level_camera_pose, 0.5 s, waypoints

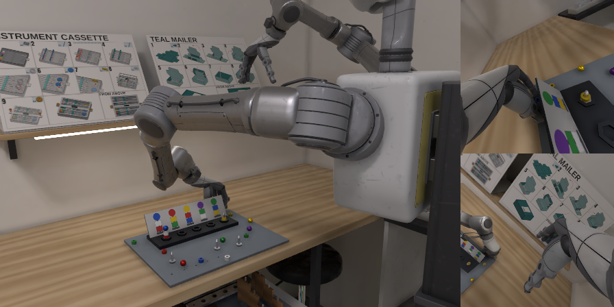R 84 45 1243, 0 100 0, -73 0 69, 104, tips 9 -10 133, 25 112 135, 7 113 135, -11 113 131. L -54 485 1195, 15 98 -14, -74 2 -67, 6, tips 17 -35 122, 18 -68 124, 7 -47 80, -11 -44 72. Base. Camera 497, -1 23 97, 100 2 0
R521511561500600500427500569104t500500500i500500500m500500500r500500500 L487621549515598486426502433006t500500500i500500500m500500500r500500500 B500500500

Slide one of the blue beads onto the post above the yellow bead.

L486622549515598486426502433000t501494500i501506498m499500500
